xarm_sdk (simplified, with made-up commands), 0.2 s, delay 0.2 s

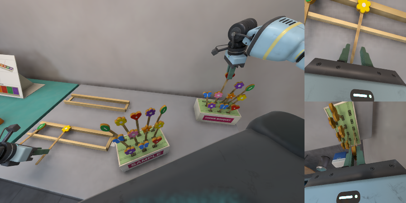R 428 -590 274, -9 -20 -98, 87 -49 2, 9. L 480 367 60, 37 -21 -90, -52 -86 -1, 32. Base. Head -21 43. Camera 97 -30 575, 68 -26 -69, -36 -93 0
right.set_servo_cartesian([427.7, -589.9, 273.8, 178.9, 12.6, 60.3])
right.set_gripper_position(73)
left.set_servo_cartesian([479.8, 367.3, 60.2, -179.5, -25.2, -31.2])
left.set_gripper_position(250)
base.move(0.0, 0.0, 0.0)
head.move(-21.2, 43.5)

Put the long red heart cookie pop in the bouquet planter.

right.set_servo_cartesian([427.5, -589.6, 240.4, 179.0, 12.6, 60.3])
right.set_gripper_position(67)
left.set_servo_cartesian([485.6, 363.9, 44.6, -179.5, -25.2, -31.2])
